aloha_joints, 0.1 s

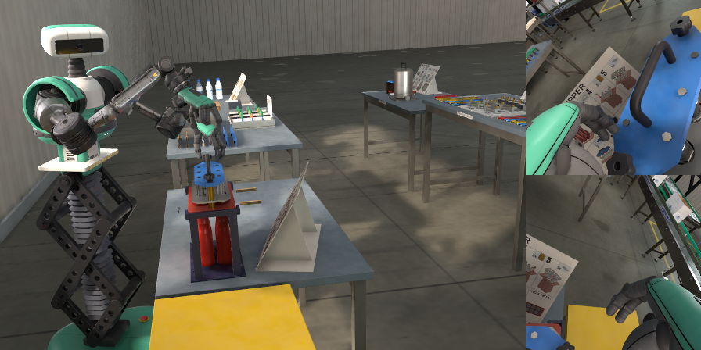R joints 72 51 -43 96 51 -94 40, 565 -301 483, 1 -1 -100, 98 -21 1, 46, tips 15 16 124, 24 78 125, 6 77 125, -10 40 66, -21 39 59. L joints 56 8 -53 95 27 -90 38, 504 -76 346, 0 0 -100, -93 36 0, 67, tips 15 -6 125, 24 -88 125, 7 -87 125, -10 -41 62, -21 -39 57. Torso joints 356. Base. Camera 1010 -1846 799, -17 95 -28, 99 16 -5
[0.977, 0.133, -0.926, 1.656, 0.476, -1.570, 0.664, 0.69, 0.015, -0.006, 0.125, 0.024, -0.088, 0.125, 0.007, -0.087, 0.125, -0.010, -0.041, 0.062, -0.021, -0.039, 0.057, 1.249, 0.891, -0.749, 1.672, 0.896, -1.647, 0.693, 0.48, 0.015, 0.016, 0.124, 0.024, 0.078, 0.125, 0.006, 0.077, 0.125, -0.010, 0.040, 0.066, -0.021, 0.039, 0.059, 0.356, 0.000, 0.000, 0.000]

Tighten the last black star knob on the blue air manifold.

[0.980, 0.128, -0.925, 1.642, 0.476, -1.562, 0.659, 0.71, 0.015, -0.005, 0.125, 0.024, -0.089, 0.125, 0.007, -0.088, 0.125, -0.010, -0.041, 0.064, -0.021, -0.039, 0.058, 1.249, 0.891, -0.749, 1.672, 0.896, -1.647, 0.693, 0.48, 0.014, 0.017, 0.124, 0.023, 0.078, 0.125, 0.006, 0.077, 0.125, -0.010, 0.040, 0.065, -0.021, 0.039, 0.059, 0.356, 0.000, 0.000, 0.000]
